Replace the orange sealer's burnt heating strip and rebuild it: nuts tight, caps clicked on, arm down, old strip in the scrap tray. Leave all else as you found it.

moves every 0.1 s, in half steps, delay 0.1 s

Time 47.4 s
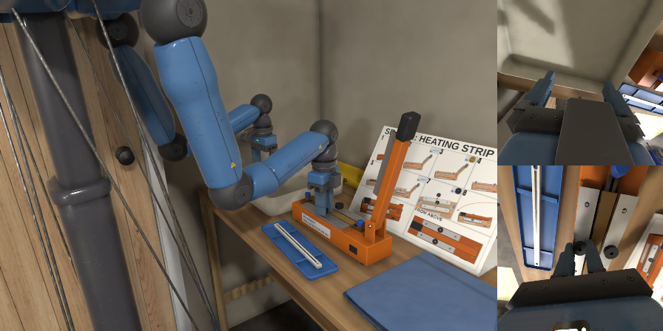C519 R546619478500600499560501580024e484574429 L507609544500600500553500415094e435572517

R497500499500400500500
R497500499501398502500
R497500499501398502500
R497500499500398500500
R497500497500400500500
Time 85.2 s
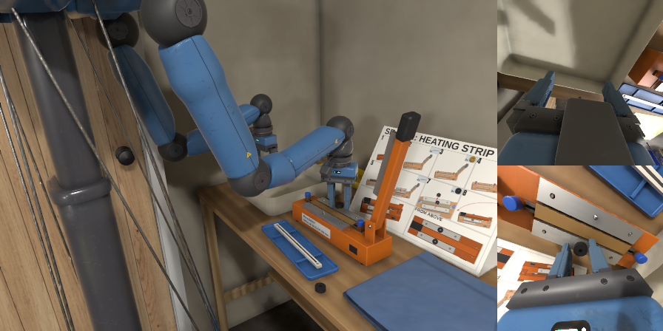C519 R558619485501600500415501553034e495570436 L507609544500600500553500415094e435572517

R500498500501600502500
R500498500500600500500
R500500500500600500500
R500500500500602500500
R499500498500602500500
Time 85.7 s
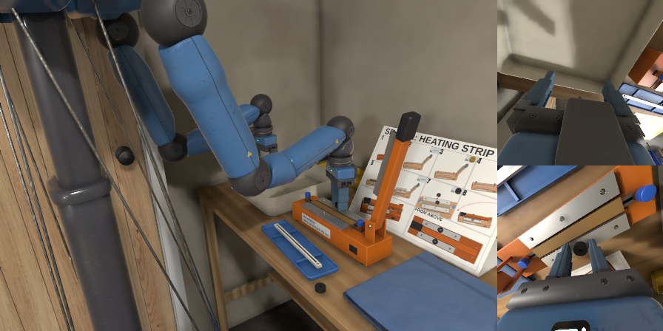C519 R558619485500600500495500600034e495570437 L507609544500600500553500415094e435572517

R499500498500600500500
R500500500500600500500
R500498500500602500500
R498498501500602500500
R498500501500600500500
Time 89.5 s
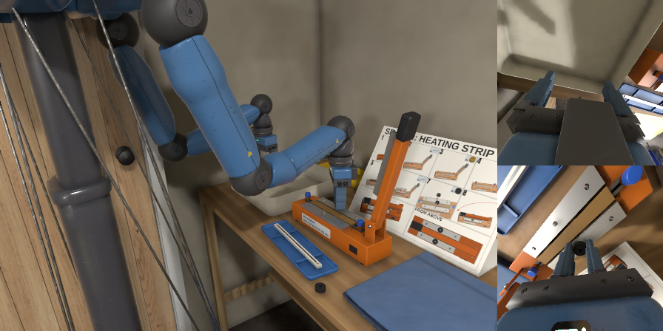C519 R558619485500600499500501600024e496570437 L507609544500600500553500415094e435572517

R499498498500398500500
R498500496500398500500
R498500496500400500500
R498500496500400500500
R498500496500400500500
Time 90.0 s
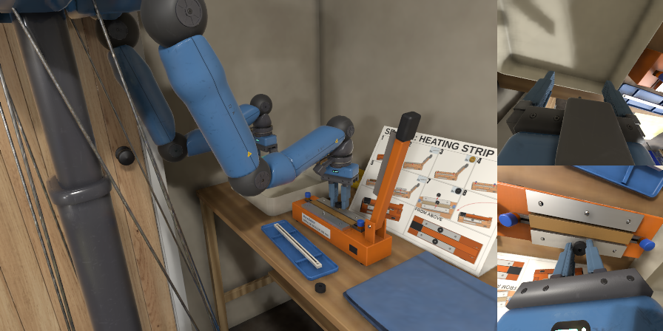C519 R558619485501600500418500557024e495570437 L507609544500600500553500415094e435572517

R498500496500398500500
R498500496500398500500
R500500496500400500500
R500500496500400500500
R500500496500400500500
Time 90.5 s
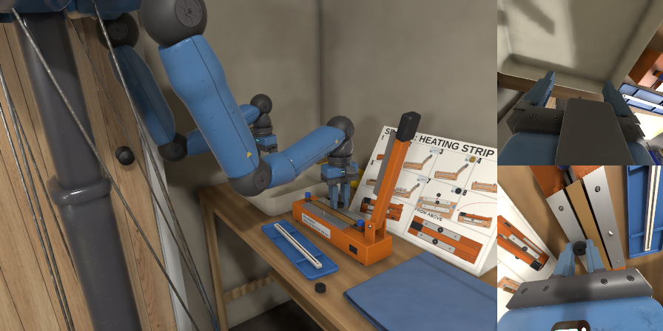C519 R558619485500600501406500465024e495570436 L507609544500600500553500415094e435572517

R500498496500400500500
R500500496500398500500
R501500497499398498500
R501500497499400498500
R503500497500400500500
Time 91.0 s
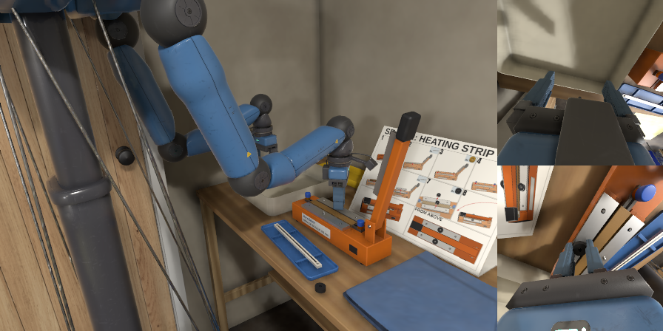C519 R558619485500600501475501403024e495570436 L507609544500600500553500415094e435572517

R503500497500410500500
R501500497499430498500
R501500497499456498514
R502500499500482500509
R502500499500496500500
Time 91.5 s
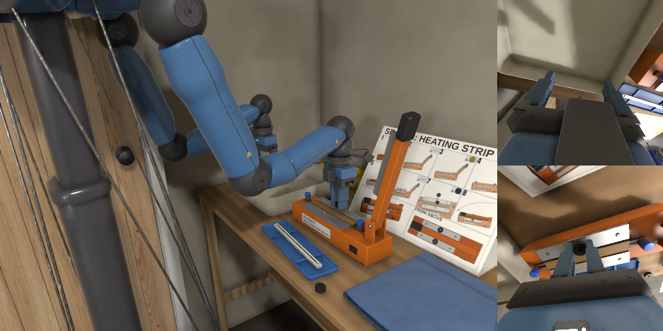C519 R558619485500600500538501408024e495570436 L507609544500600500553500415094e435572517

hold
hold
hold
R500498500500512500500
R500498500500532500500
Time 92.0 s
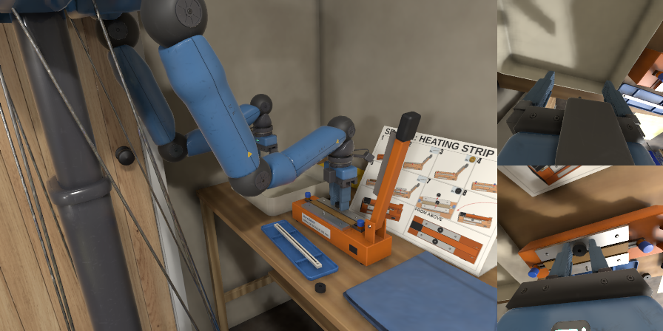C519 R558619485500600500537500407033e495570436 L507609544500600500553500415094e435572517

R500498500500558500500
R500500500500582500500
R500500500500596500500
R499500498500600500500
R500498500500602500500
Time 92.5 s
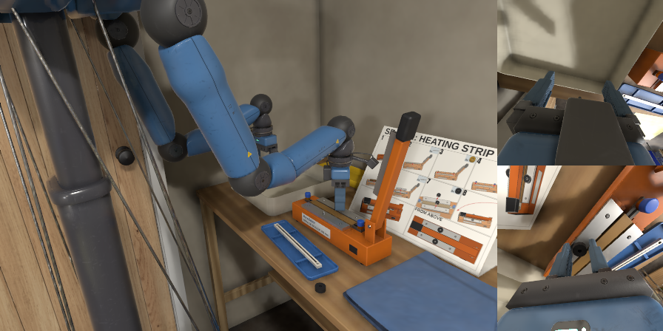C519 R558619485500600501470500405033e495570436 L507609544500600500553500415094e435572517

R500498500500602500500
R500500500500600500500
R500500500500600500500
R498500501500600500500
R498500501500600500500
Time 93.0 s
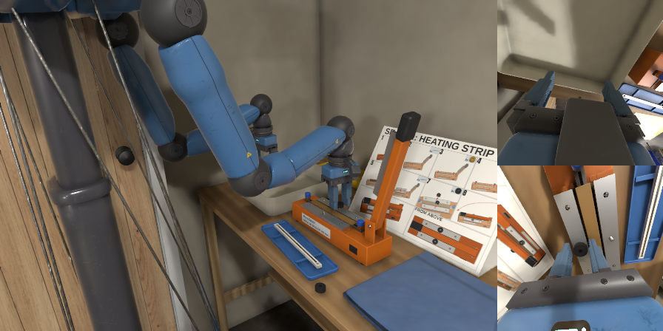C519 R558619485500600500405501470033e495570436 L507609544500600500553500415094e435572517

R499500498500602500500
R499500498500602500500
R500498500500600500500
R500498500501600502500
R500500500501600502500
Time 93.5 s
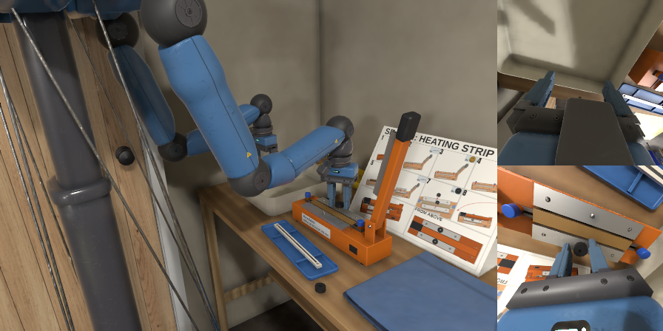C519 R558619485501600500421501561033e495570436 L507609544500600500553500415094e435572517

R500500500500602500500
R500500500500602500500
R500498500500600500500
R500498500500600500500
R500500500500600500500
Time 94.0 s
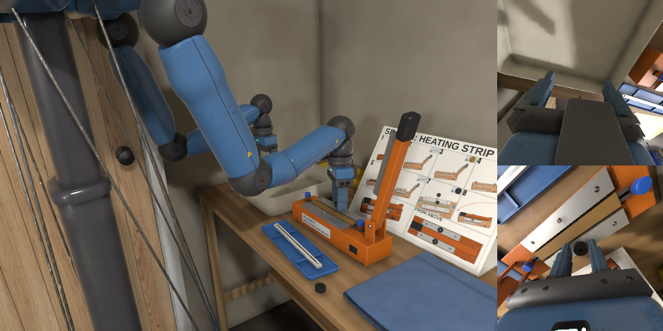C519 R558619485500600500504500600033e495570437 L507609544500600500553500415094e435572517

R500500500500602500500
R500500500500602500500
R498498501500600500500
R497498499500600500500
R500500500500600500500
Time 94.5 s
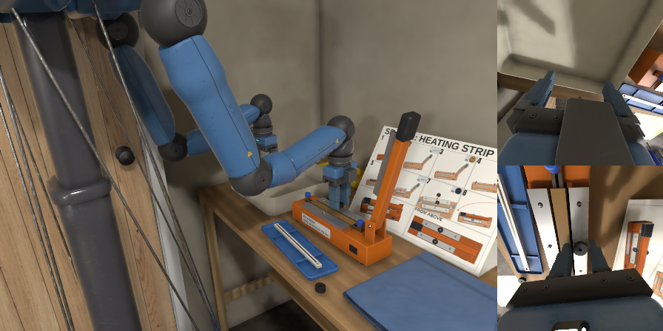C519 R558619485500600500584501554033e496570437 L507609544500600500553500415094e435572517

R500500500500602500500
R500500500500602500500
R500500500500600500500
R500500500500590500500
R500498500500570500500
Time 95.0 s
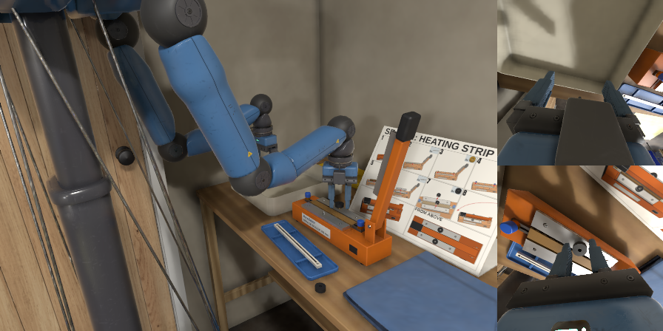C519 R558619485499600500593501463033e496570437 L507609544500600500553500415094e435572517

R499498498500544500500
hold
R500500500
R500500500499500498500
hold
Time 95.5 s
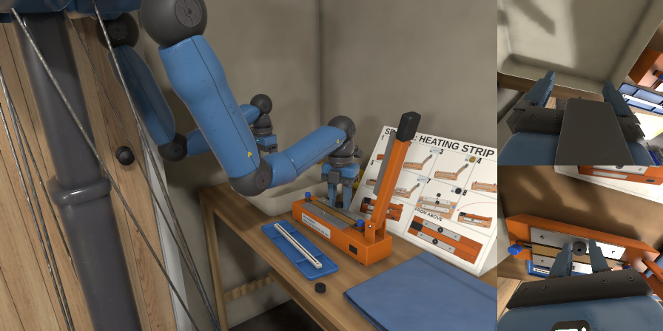C519 R558619485499600500579501439033e496570437 L507609544500600500553500415094e435572517

R498500501500500500500
R500500500500500500481
R500498500
hold
hold
hold
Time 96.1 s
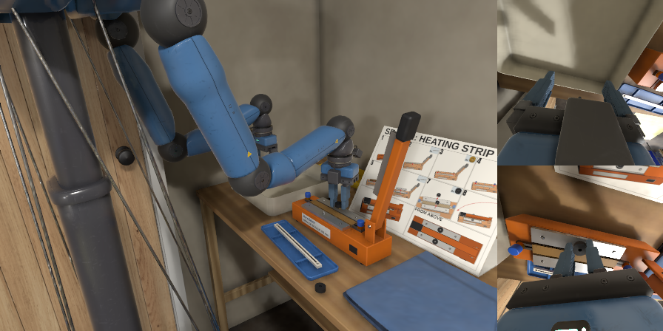C519 R558619485500600500579500439024e495570437 L507609544500600500553500415094e435572517

hold
R502500499500490500500
R502500499500470500500
R502500499500444500500
R500500500500422500500
R500500500500408500500
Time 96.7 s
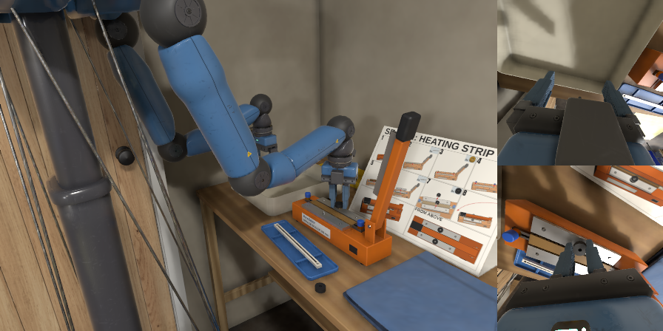C519 R558619485500600500594500466024e495570437 L507609544500600500553500415094e435572517

R500500500500404500500
R500500500500404500500
R500500500500404500500
R500500500500404500500
R499498498500404500500
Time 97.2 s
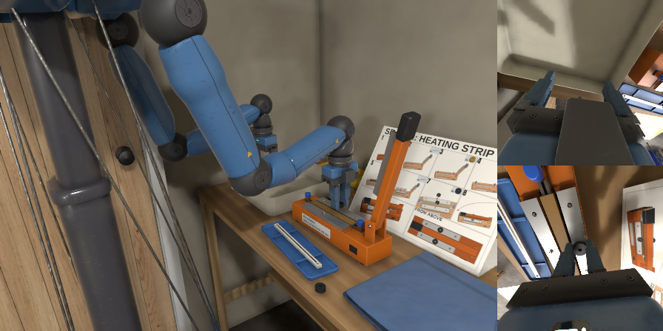C519 R558619485500600500585500553024e495570437 L507609544500600500553500415094e435572517

R499498498500404500500
R499500498500404500500
R497500499500404500500
R497498499500404500500
R499500498500416500500
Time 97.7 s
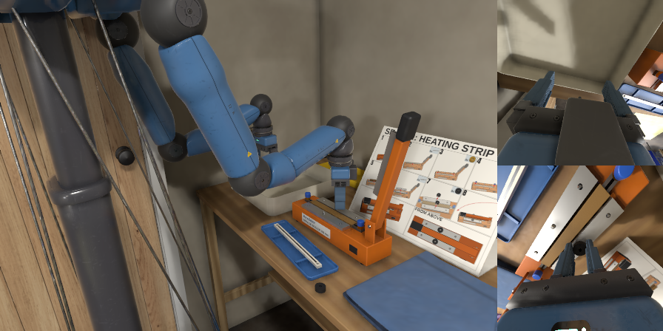C519 R558619485501600500510500599024e495570437 L507609544500600500553500415094e435572517

R499500498498436501500
R499498498498458501500
R499496498
R499494498
R499494498500500500500
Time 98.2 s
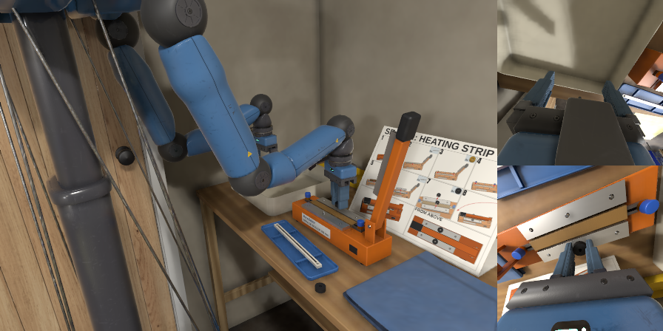C519 R558619485500600500468500595024e495570437 L507609544500600500553500415094e435572517

hold
hold
R499498498
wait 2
R499490498
R498482496
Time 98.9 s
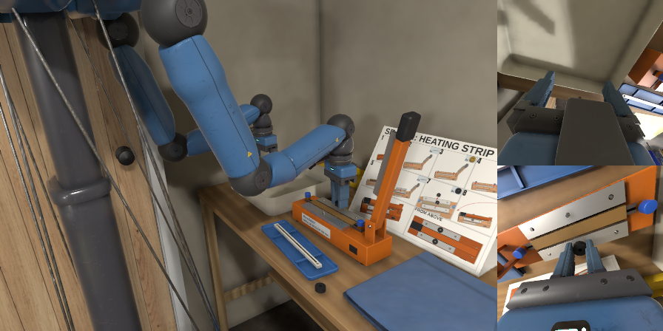C519 R558618485500600500468500595024e495570437 L507609544500600500553500415094e435572517

R497482493
R494486485
R488488460
R482488434500498500500
R477492412500496500500
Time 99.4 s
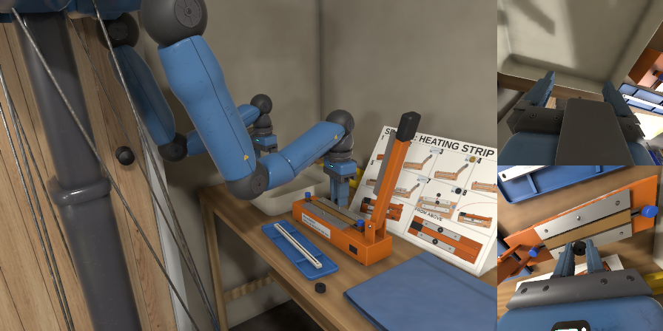C519 R556614478500600500468500595024e493571434 L507609544500600500553500415094e435572517

R473496403
R472498399498498501500
R472498399498496501500
R472506401498496501500
R474516405498494501500
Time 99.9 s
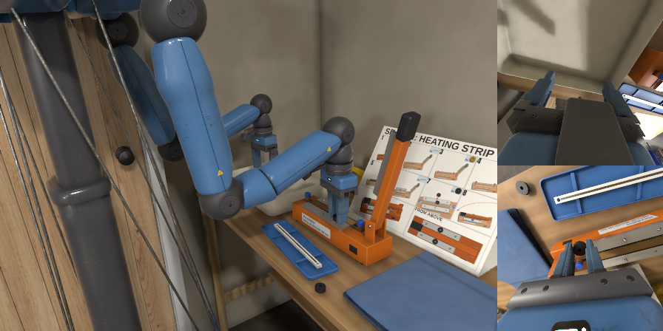C519 R549613452500600500465500594024e480575422 L507609544500600500553500415094e435572517

R475528407498492501500
R475536407499492498500
R475542407499492498500
R475544407498492501500
R475544408498492501500
